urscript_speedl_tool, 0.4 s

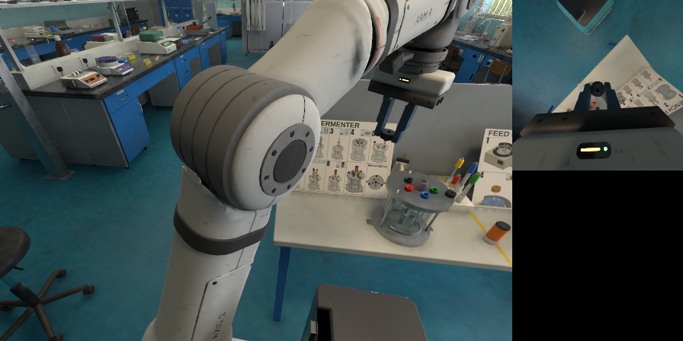R 260 223 418, 0 100 3, -66 -2 75, 25. Base. Head -80 37. Camera 1458, 0 60 80, 100 0 0

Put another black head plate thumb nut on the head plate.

speedl(in_tool([0.000, -0.003, 0.000, 0.00, 0.00, 0.00]), a=5)
rq_move(222)
set_base([-0.040, 0.005, 0.077])
set_head([0.00, 0.00])
